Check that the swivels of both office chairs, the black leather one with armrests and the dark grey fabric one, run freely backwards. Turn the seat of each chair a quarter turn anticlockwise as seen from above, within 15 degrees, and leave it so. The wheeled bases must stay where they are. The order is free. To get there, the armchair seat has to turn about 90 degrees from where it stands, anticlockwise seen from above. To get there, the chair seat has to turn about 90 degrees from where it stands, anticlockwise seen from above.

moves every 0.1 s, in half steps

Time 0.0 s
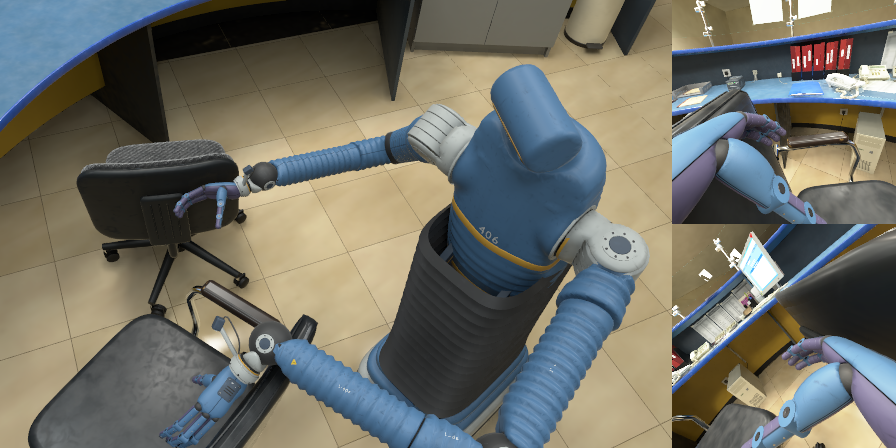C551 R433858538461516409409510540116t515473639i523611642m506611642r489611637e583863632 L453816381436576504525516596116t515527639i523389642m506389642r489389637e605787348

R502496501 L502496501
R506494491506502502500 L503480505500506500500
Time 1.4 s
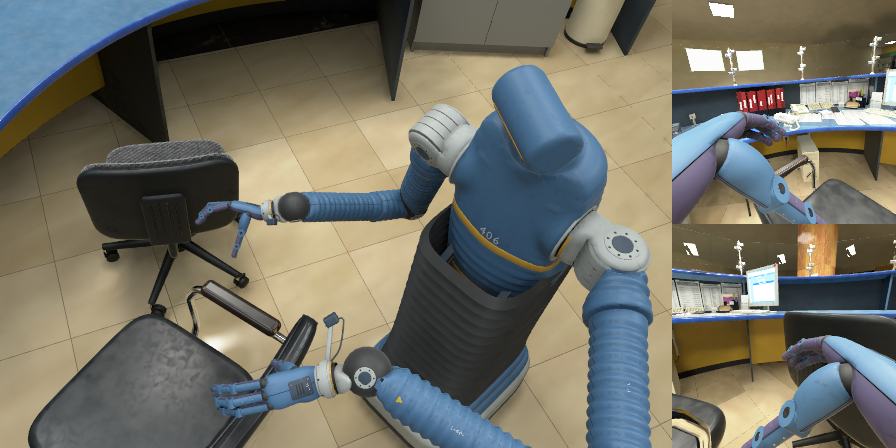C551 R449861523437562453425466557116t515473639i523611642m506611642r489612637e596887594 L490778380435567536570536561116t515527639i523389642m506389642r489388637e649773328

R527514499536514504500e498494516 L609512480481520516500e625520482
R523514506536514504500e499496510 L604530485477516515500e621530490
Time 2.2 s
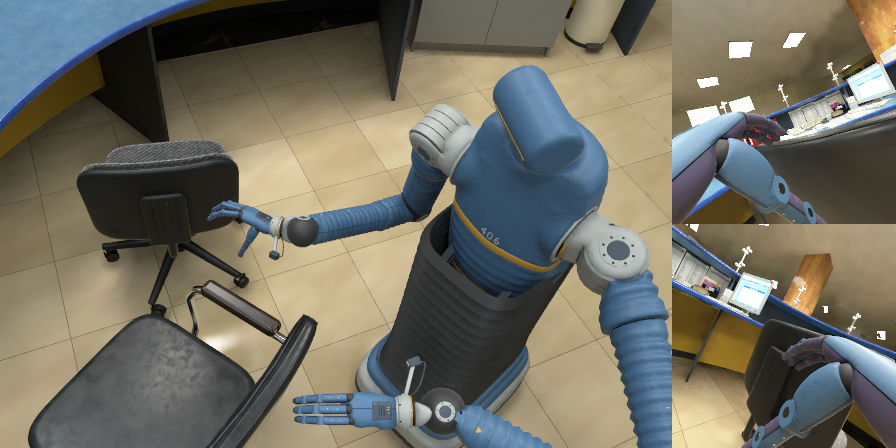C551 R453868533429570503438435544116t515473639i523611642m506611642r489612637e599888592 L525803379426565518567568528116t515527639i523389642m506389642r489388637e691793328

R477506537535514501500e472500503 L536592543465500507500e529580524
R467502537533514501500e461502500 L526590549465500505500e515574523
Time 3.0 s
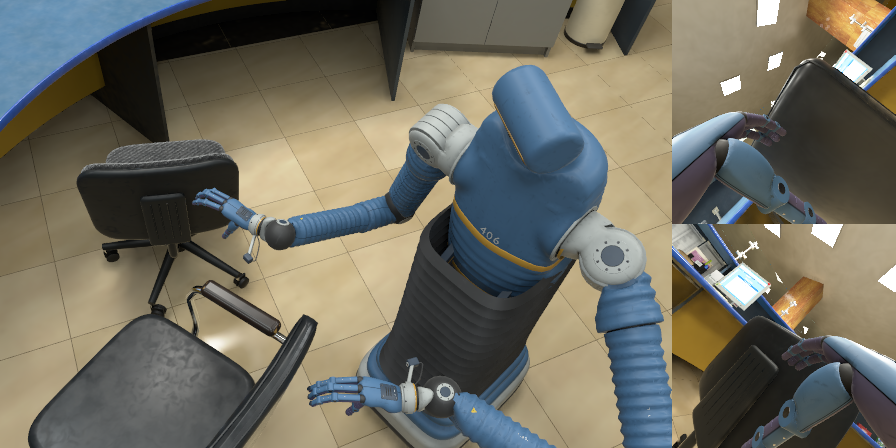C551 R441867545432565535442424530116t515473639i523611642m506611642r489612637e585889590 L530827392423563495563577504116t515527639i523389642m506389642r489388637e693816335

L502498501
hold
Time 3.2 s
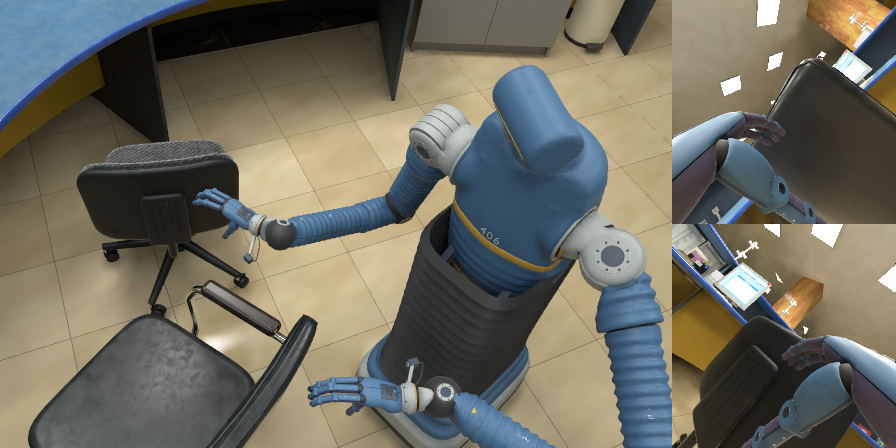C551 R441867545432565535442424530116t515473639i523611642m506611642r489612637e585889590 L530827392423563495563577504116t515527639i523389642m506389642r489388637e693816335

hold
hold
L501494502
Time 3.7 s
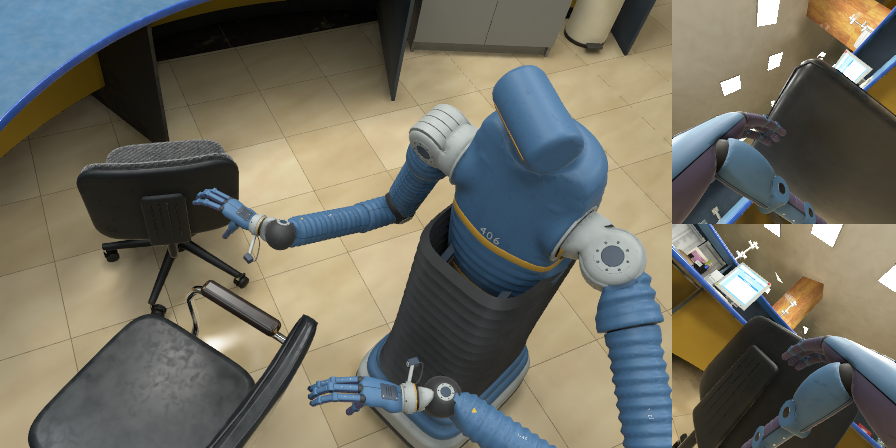C551 R441867545432565535442424530116t515473639i523611642m506611642r489612637e585889590 L530827392423563495563577504116t515527639i523389642m506389642r489388637e693816335

hold
R501496504 L499496504
R503498519 L489498518
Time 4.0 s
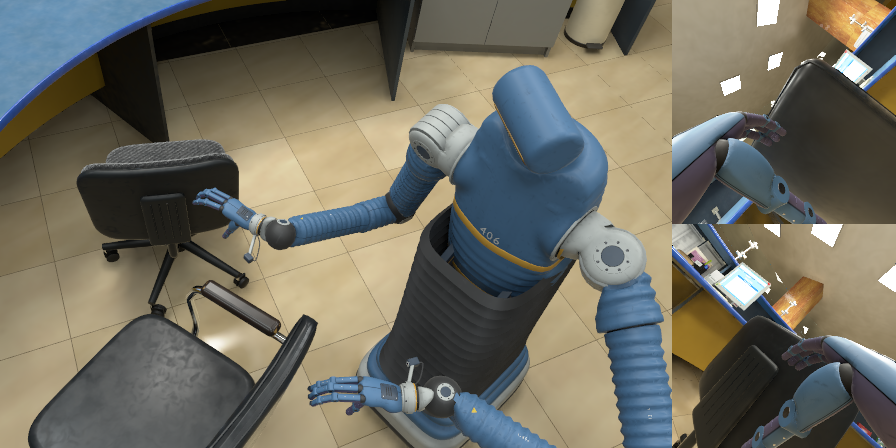C551 R441867546432565535442424530116t515473639i523611642m506611642r489612637e586889590 L530827392423563495563577504116t515527639i523389642m506389642r489388637e693816335

R506500537 L476500533
R506500545500498500500 L472500540
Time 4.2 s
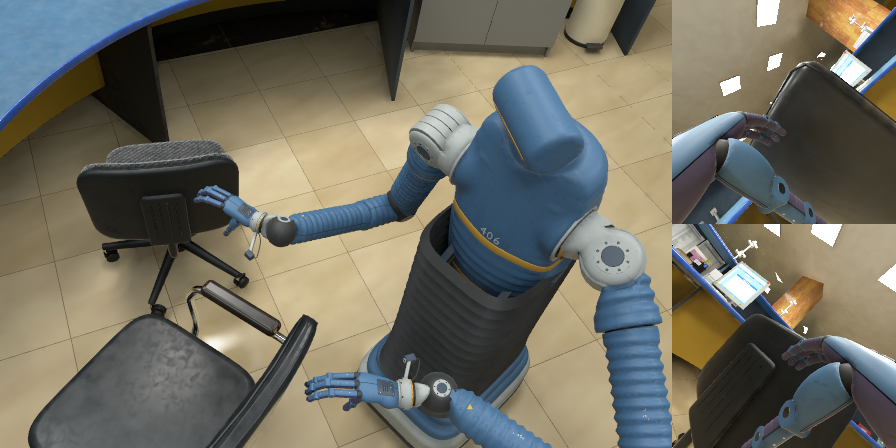C551 R442867549432565535442424530116t515473639i523611642m506611642r489612637e587888593 L528827395423563496563577504116t515527639i523389642m506389642r489388637e689818336

R506498545 L474498541
R512498539 L481498538
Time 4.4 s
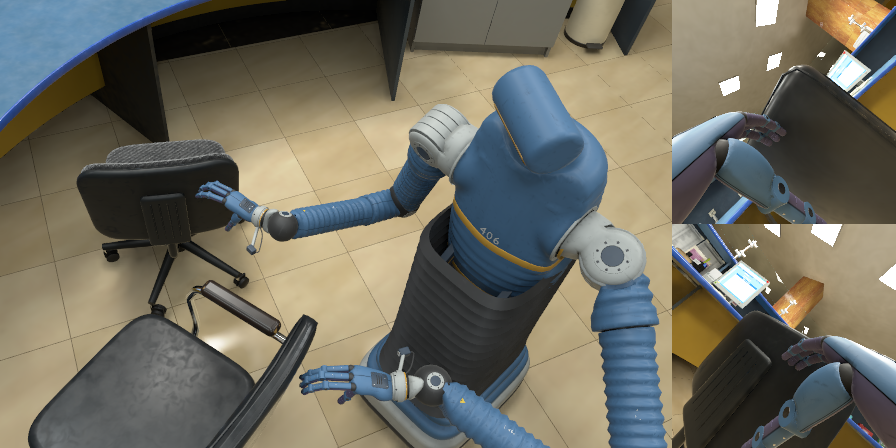C551 R442867554432565534442424529116t515473639i523611642m506611642r489612637e590886596 L525827399423563495563577504116t515527639i523389642m506389642r489388637e684820336

R518500534e524488527 L489500541e464514505
R527500530e528486526 L500498546
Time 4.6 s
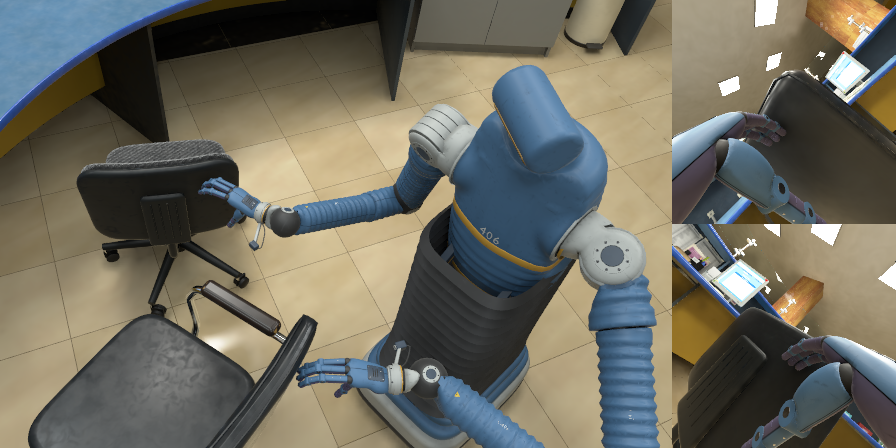C551 R444867557432565534442424529116t515473639i523611642m506611642r489612637e592885599 L523828403423564495563577504116t515527639i522390642m506389642r489388637e680822337

R535496532501502498500e537486525 L504496555
R543496541e549484526 L502496569499502498500
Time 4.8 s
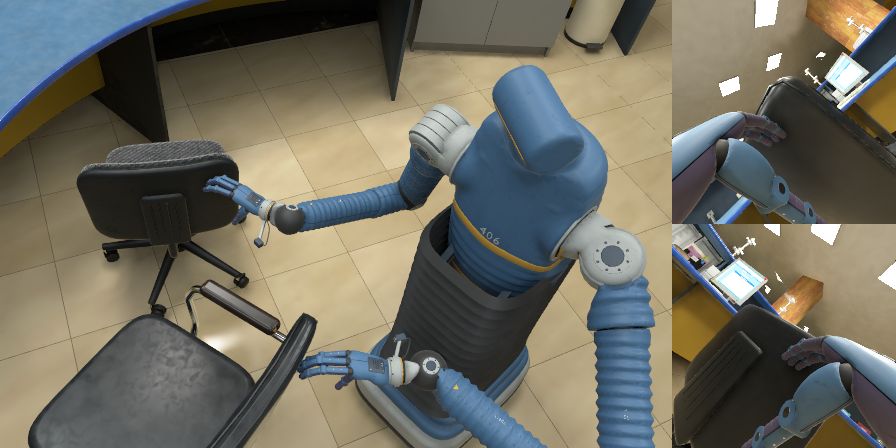C551 R447867560433565534442424529116t515473639i523611642m506611642r491610638e596884602 L524828408423563495563577505116t515527639i520393643m506389642r489388637e678824338

R548496552e559478533 L500496583i503495499
R554498567498502499500r497503500e571470542 L494498598499504498500i504493499
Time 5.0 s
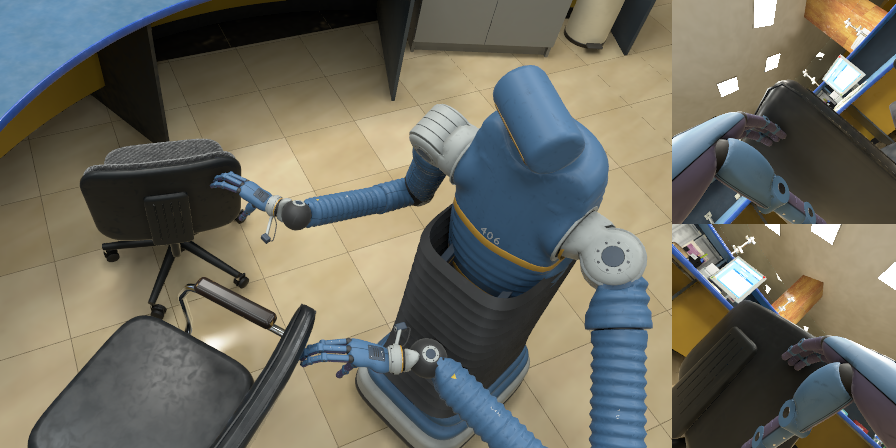C551 R452867565433565535441424529116t515473639i523611642m506611642r492609638e603881606 L524828416423564496564577504116t515527639i520394643m506389642r489388637e672826339

R557498580r496504500e579462546 L488498606i505492499
R556500590499504498500r495505500e584456548 L481496609500504500500i505492498
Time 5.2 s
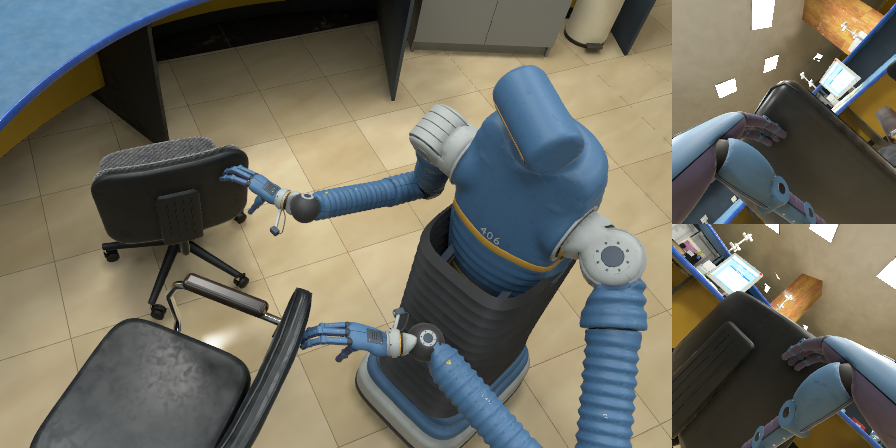C551 R459867573433566535441425530116t515473639i523611642m506611642r492609638e611877611 L523828427423564496564577503116t515527639i522393643m506389642r489388637e664831342

R554500600499504498500r496505499e577436569 L475496607i504492498
R548498604r496505499e564414592 L470496602498504499500i501493498
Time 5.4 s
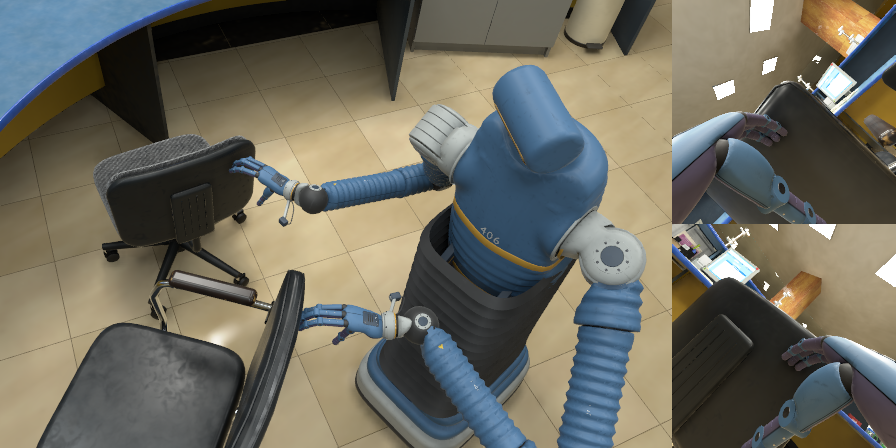C551 R464867583434566535441425530116t515473639i523611642m506611642r490610638e620871617 L521828439423564497564577503116t515527639i525390643m506389642r489388637e653836347

R543498607r497505499e560414583 L466498601i500493498
R537498608500504500500e561428556 L463498598500502500500
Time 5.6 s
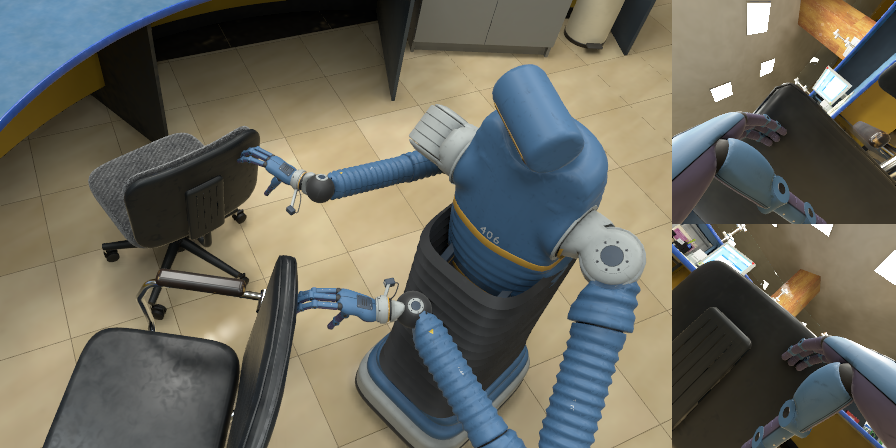C551 R469867594434567535441425531116t515473639i523611642m506611642r488612637e626861627 L517828449423564498564577502116t515527639i524389642m506389642r489388637e643839352

R529498607e560440537 L459498597501502502500i500495498
R522496608r500502500e552444529 L454496591499504502500
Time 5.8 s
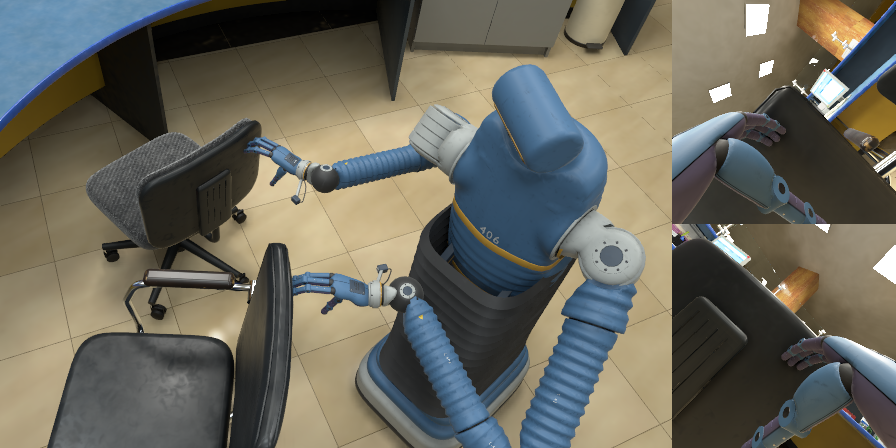C551 R472867605434566536442425531116t515473639i524609643m506610642r487615637e633854631 L513828459423564498564577502116t515527639i525386641m506389642r489389637e633844359

R517498611499502502500r502499500e545448525 L450498590499504502500i499498500
R507498610501504502500i499503499r502497500e533456524 L445498587i499503501
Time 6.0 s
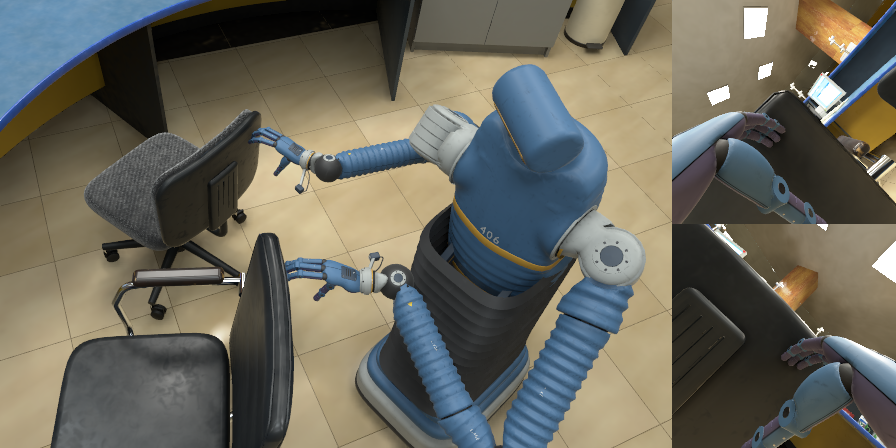C551 R474867616434566536442425532116t515473639i524608643m506611642r488615637e638848634 L508828469422563499563578501116t515527639i524384641m506389642r490391638e623846366

R499498610501504502500r502497500e519464520 L440498583499502502500i499505502r500496500
R490498611i499505499e509470521 L435498580499504504500i499504501r500495499
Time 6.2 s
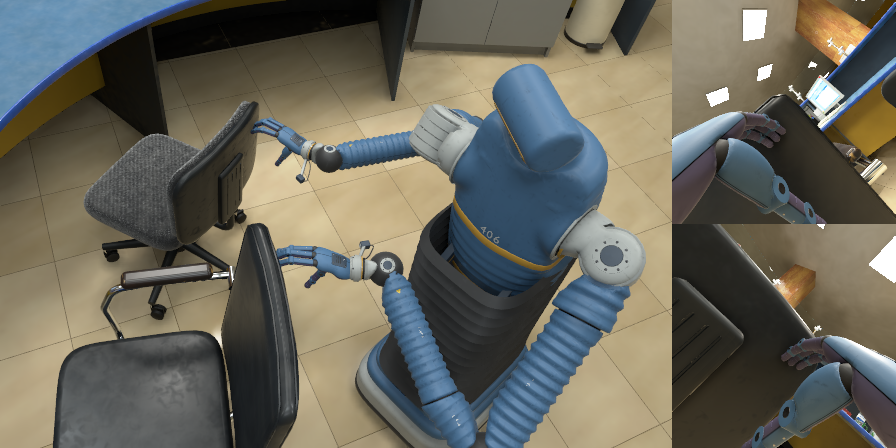C551 R474867628434565537443424532116t515473639i523608642m506611642r489612637e641844636 L501828478422562499562578500116t515527639i524387642m506389642r490392638e615847374

R483498609501502502500e496476522 L429498576501504504500r500494499
R474498609503504503500i500505499 L425498571r500493499
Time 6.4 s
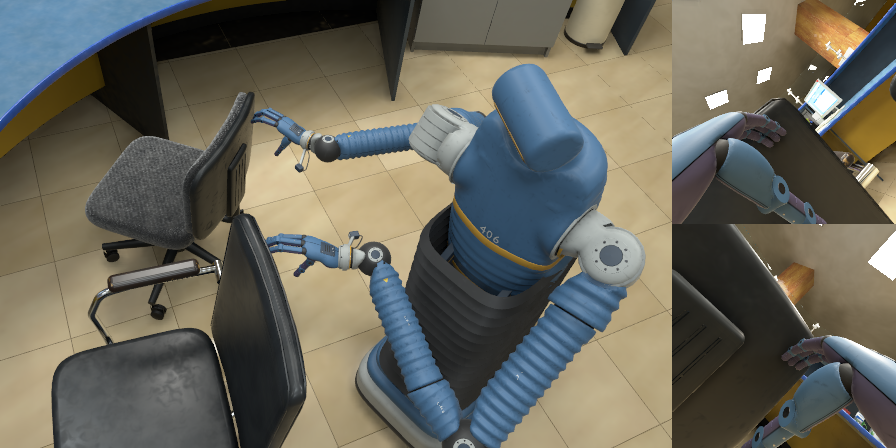C551 R472868640434565538444424532116t515473639i522610642m506611642r490612637e641841639 L494828487421561500561579500116t515527639i523389642m506389642r490391638e607848381

R467498605e476510504 L420498565501504502500r499493499e433498569
R460498599501502504500i501504499e465514505 L415498560499504504500e435490563
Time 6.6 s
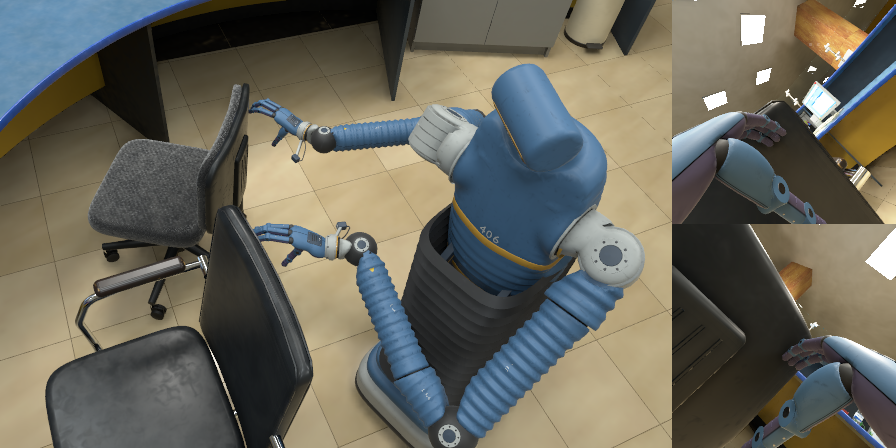C551 R469868651434564539445423532116t515473639i522610642m506611642r490612637e639841640 L485828494421561501561579499116t515527639i523389642m506389642r491390638e600849389

R454498591501502504500i501504499e457508513 L412498555r498494499e438486562
R456496579503502503500e452506516 L409498552501502504500e441484563
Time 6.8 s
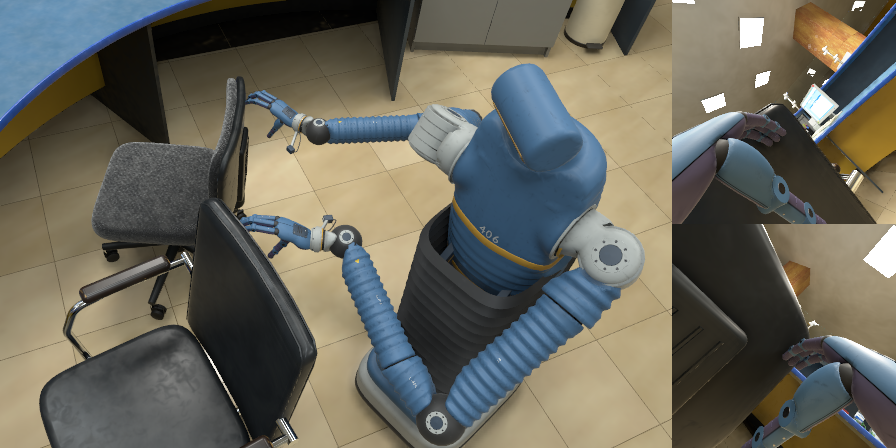C551 R464868661433563540446422532116t515473639i522611642m506611642r490612637e635842641 L476829500420560501560580498116t515527639i523389642m506389642r490388638e593847395

R457496567501502502500e453508514 L406496547503504505500e433460548
R463496550501502502500i502502500e458508511 L403496538e425440538
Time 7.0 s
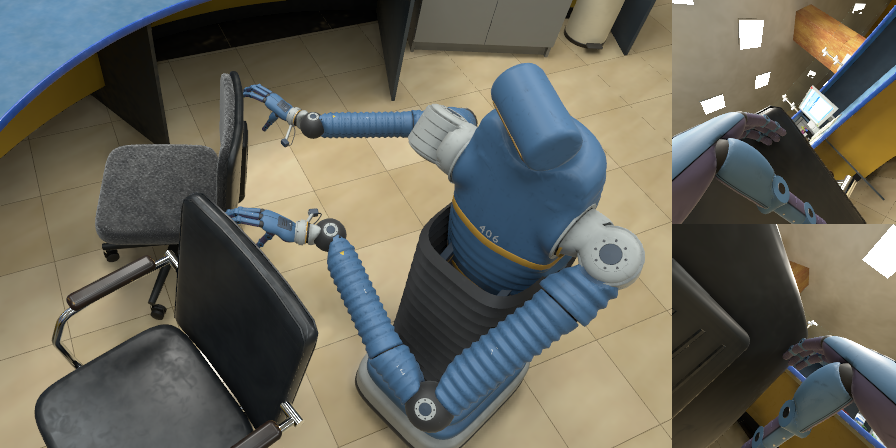C551 R459868669433562540447421532116t515473639i522613642m506611642r490612637e630843643 L465829506419558503558581498116t515527639i523389642m506389642r490386637e587844401

R471494538e462508508 L402496531501502502500e434448544
R479496525i502501500e472506505 L406496524499502502500e449466550
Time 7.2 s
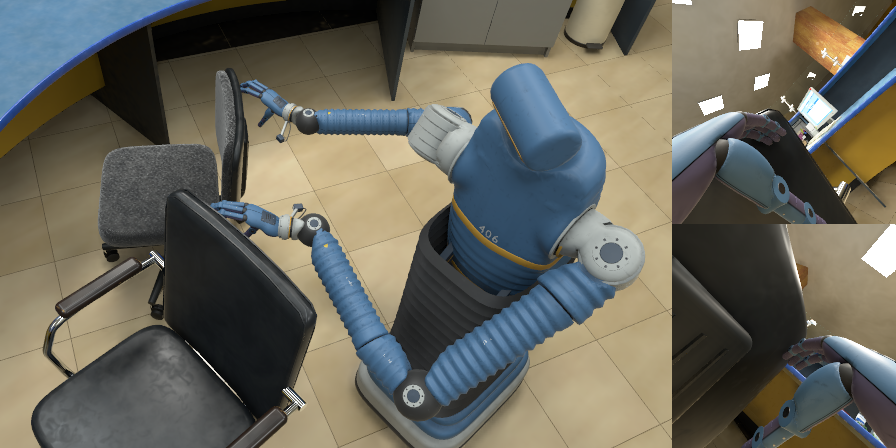C551 R456868673432561541448421532116t515473639i523612642m506611642r490612637e627843644 L455829510418558503558582498116t515527639i523389642m506389642r490386637e579838405

R487496517i501501500e479506502 L414496518r498498499e459474551
R494496509i501500500e487504501 L428494512502502501500r499499500e468478543
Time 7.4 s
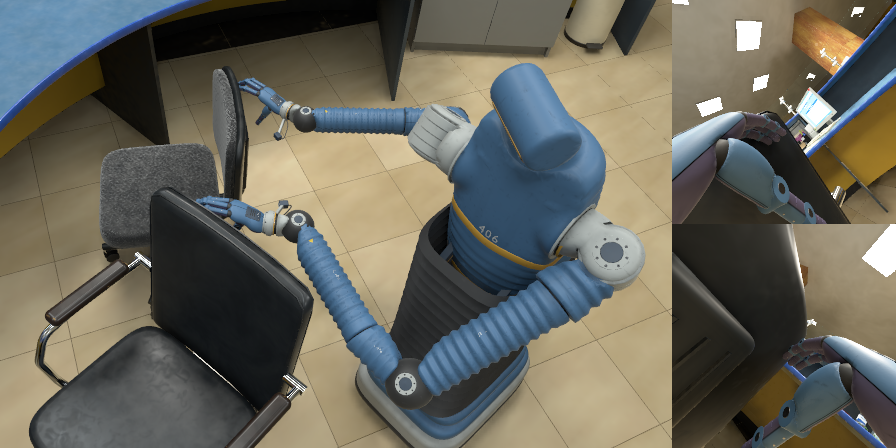C551 R454868675432561541448421532116t515473639i523613642m506611642r490612637e625843644 L445829512418558503558582497116t515527639i523389642m506389642r489385637e575835410

Re492504500 L445494506502502501500r499500500e474482534
Ri501499500 L462496502r499501500e481488524
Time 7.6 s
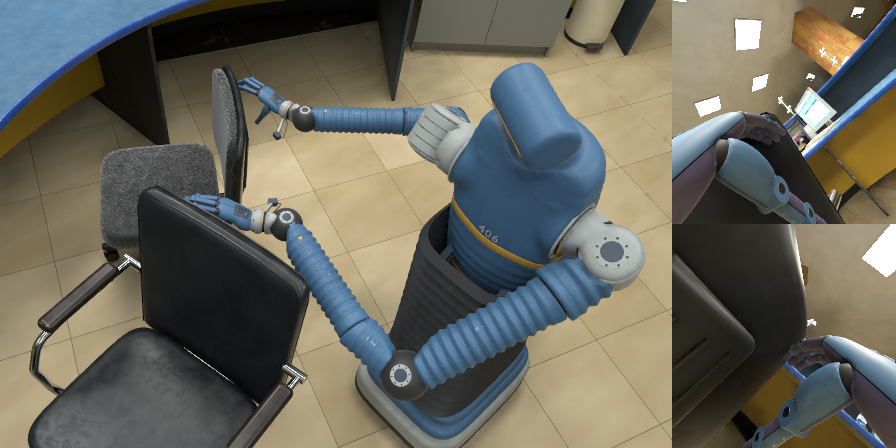C551 R453868676432561541448421532116t515473639i523613642m506611642r490612637e625843644 L438829513418558504557582497116t515527639i523389642m506389642r489385637e572833413

L477496500r499502500
Ri501499500 L490496499
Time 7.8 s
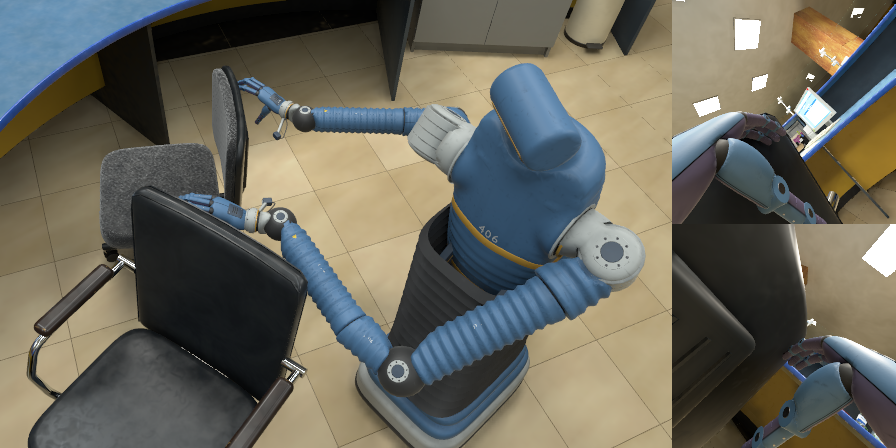C551 R453868676432561541448421532116t515473639i523612642m506611642r490612637e625844644 L436829513418558504558582497116t515527639i523389642m506389642r489386637e571832414

R502494499 Lr500502500
hold
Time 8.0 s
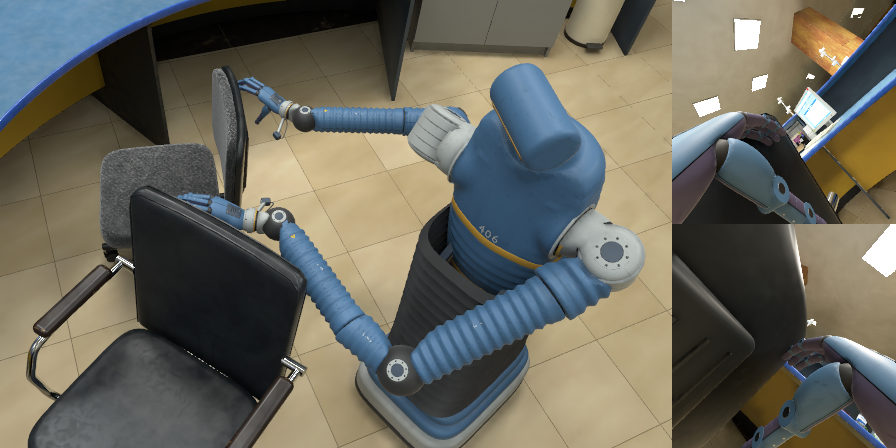C551 R453868676432561541448421532116t515473639i524611642m506611642r490612637e625843644 L435829513418557504557582497116t515527639i523389642m506389642r489388637e571832415

hold
Lr500500501
hold
Ri500499500
L504494499r499501500
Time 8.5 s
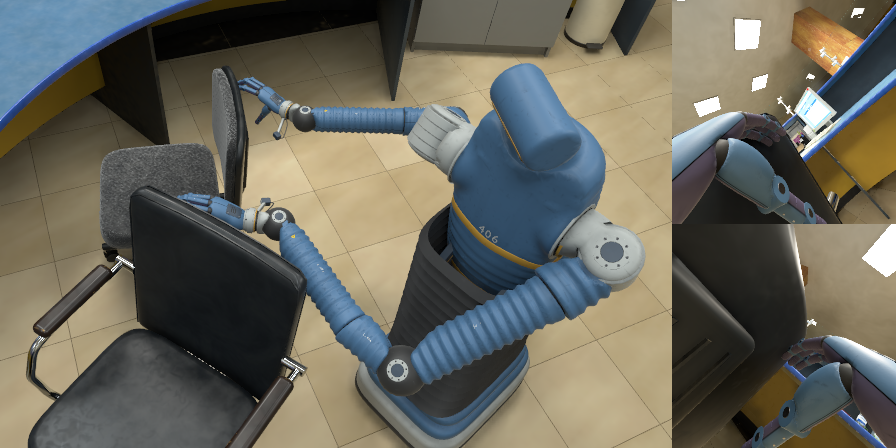C551 R453868676432561541448421532116t515473639i524611642m506611642r490612637e625843644 L435829513418557504557582497116t515527639i523389642m506389642r489388638e571832415

R502494499i499500500
hold
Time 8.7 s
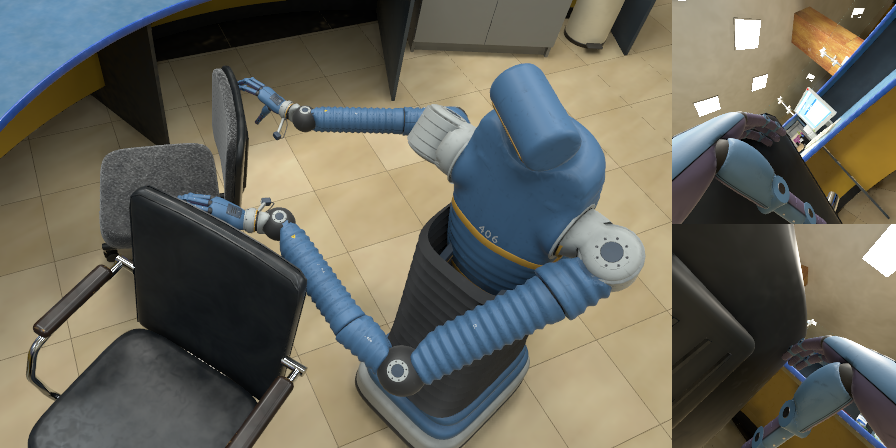C551 R453868675432561541448421531116t515473639i523610642m506611642r490612637e625843644 L435829513418557504557582497116t515527639i523389642m506389642r489389638e571832414

hold
L502496499
Lr500499500
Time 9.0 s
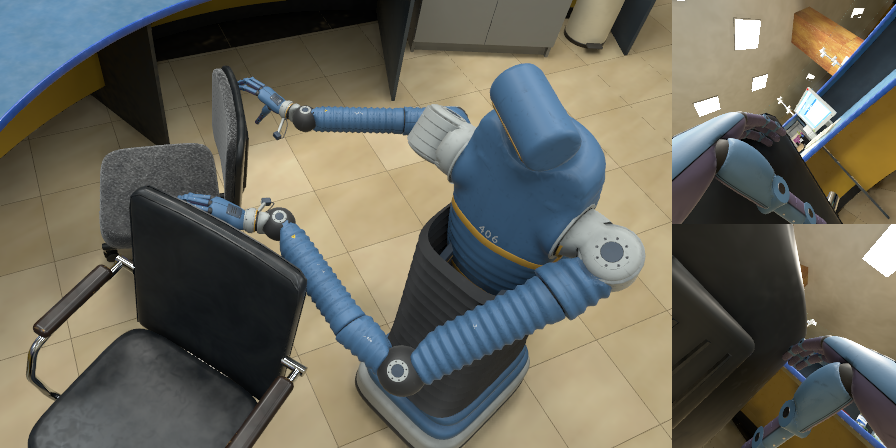C551 R453868675432561541448421531116t515473639i523611642m506611642r490612637e625843644 L435829513418558504557582497116t515527639i523389642m506389642r489389638e571832414

R519494499e512502495 L516494509
R548492499e541496488 L540490528
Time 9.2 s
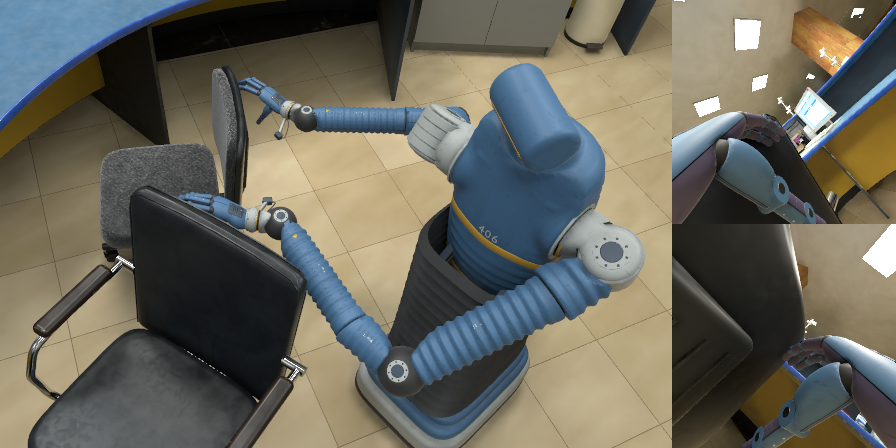C551 R456868675433561541447421532116t515473639i523611642m506611642r490612637e626843644 L437828514418558505557582497116t515527639i523389642m506389642r489388638e571832414

R580488497e568492477 L564488547
R599484496e587488470 L579484559
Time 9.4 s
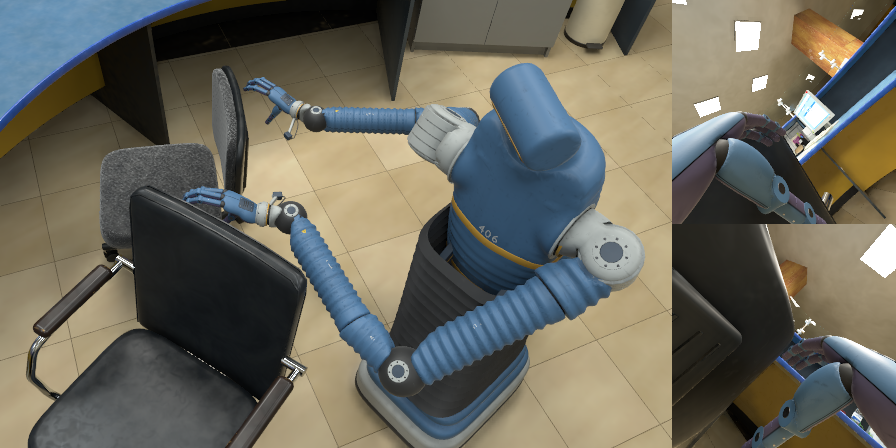C551 R465867675433561541448421531116t515473639i523611642m506611642r490612637e634841642 L445827520418557505557582497116t515527639i523389642m506389642r489388638e572834415

R599486494e589488464 L579484559
R588490495e578490465 L571488552
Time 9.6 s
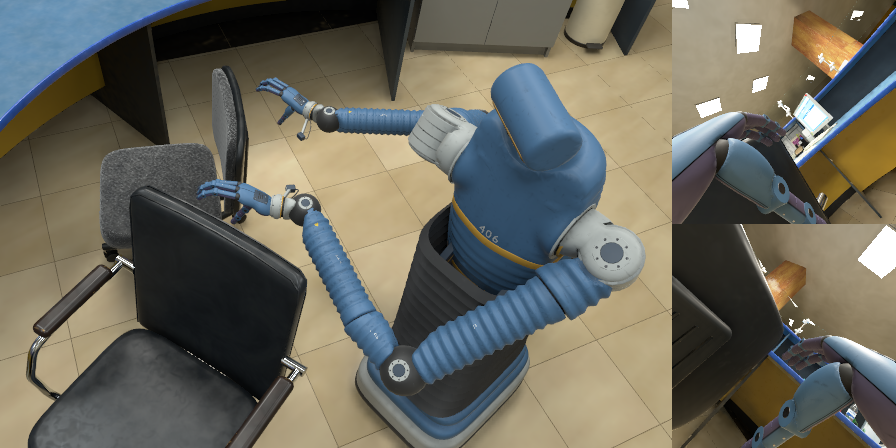C551 R475866674432561541448421531116t515473639i523611642m506611642r490612637e644840638 L453826525418557505557582497116t515527639i523389642m506389642r489388638e573836417

R561492496e554496471 L550490538
R531496500e523500485 L524496519
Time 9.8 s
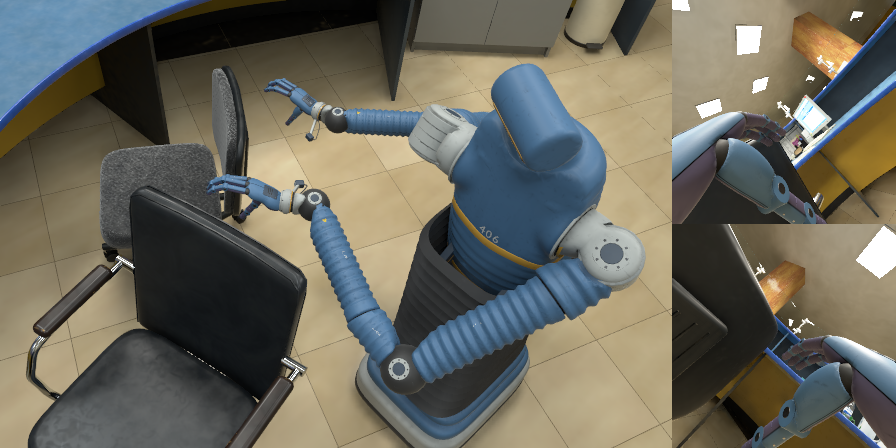C551 R481865674432561541448421532116t515473639i523611642m506611642r490612637e650839635 L457826529418557504557582497116t515527639i523389642m506389642r489388638e573838418

Re501502496
hold
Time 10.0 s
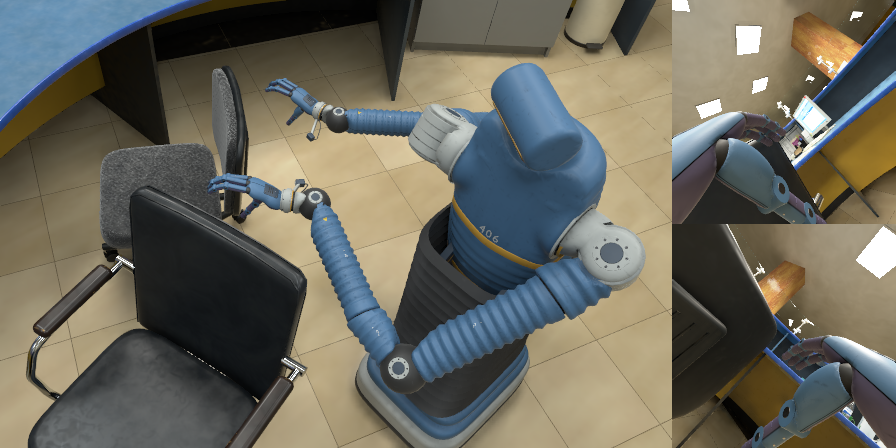C551 R481865674432561541448421532116t515473639i523611642m506611642r490612637e651838635 L457826529418557504557582497116t515527639i523389642m506389642r489388638e573837419

R500496500
hold
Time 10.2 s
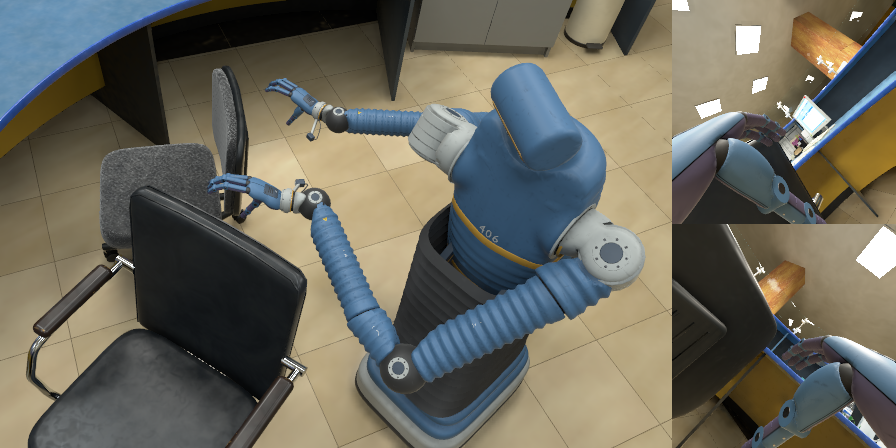C551 R481865674432561541448421532116t515473639i523611642m506611642r490612637e651838635 L457826529418557505557582497116t515527639i523389642m506389642r489388638e573837419

hold
R502496501
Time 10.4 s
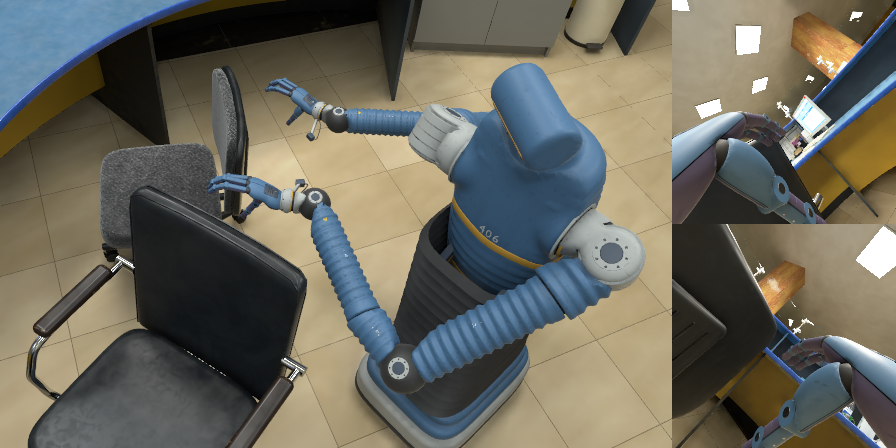C551 R481865674432561541448421532116t515473639i523611642m506611642r490612637e651838635 L457826529418557505557582497116t515527639i523389642m506389642r489388638e573837419

L502496501
hold
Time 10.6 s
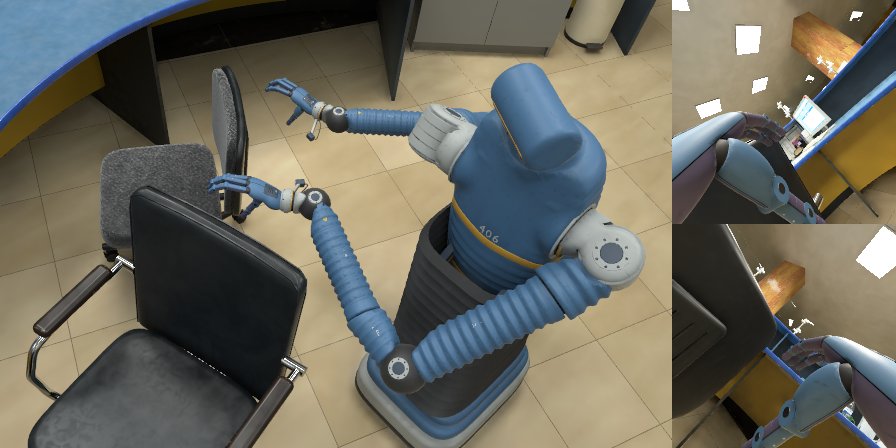C551 R481865674432561541448421531116t515473639i523611642m506611642r490612637e651838635 L457826529418557505557582497116t515527639i523389642m506389642r489388638e573837419

L504496501
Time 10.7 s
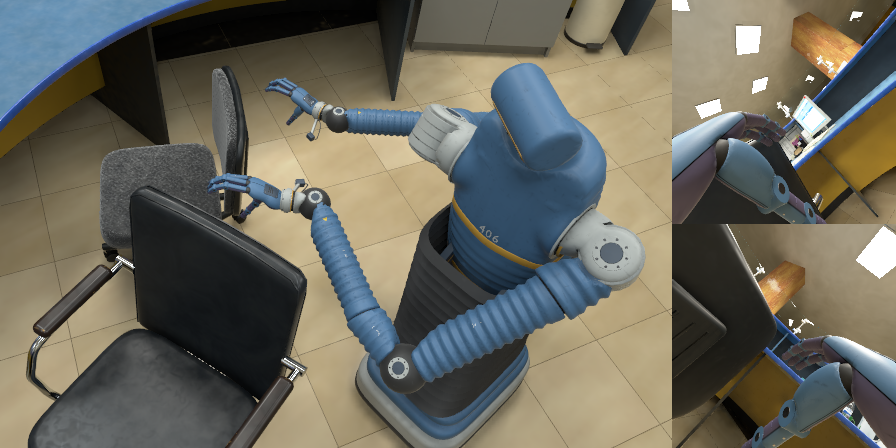C551 R481865674432561541448421531116t515473639i523611642m506611642r490612637e651838635 L457826529418557505557582497116t515527639i523389642m506389642r489388638e573837419

done
